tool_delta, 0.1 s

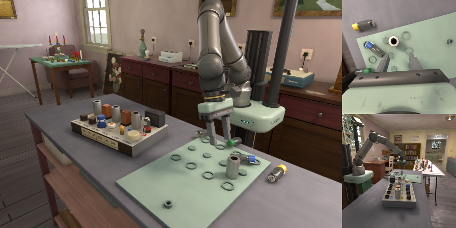R 163 330 621, 19 95 -24, -80 0 -60, 54. Base. Camera 460, 1 37 93, 100 -2 0

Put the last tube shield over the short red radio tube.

R533489523501501497500 B500500500
